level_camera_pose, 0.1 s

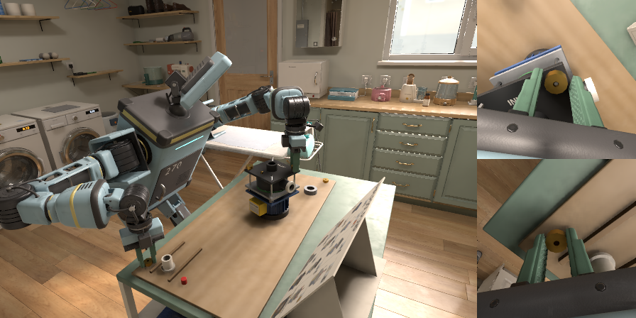R -297 606 683, 0 100 0, 87 0 50, 24. L 177 433 934, 1 100 1, 3 1 -100, 34. Base. Camera 633, -2 39 92, 100 5 0
R426651421500600500587500550024 L544608483501600501503501400034 B500500500

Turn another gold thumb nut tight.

R426651421500600500587500550011 L544608484500600501551501414034
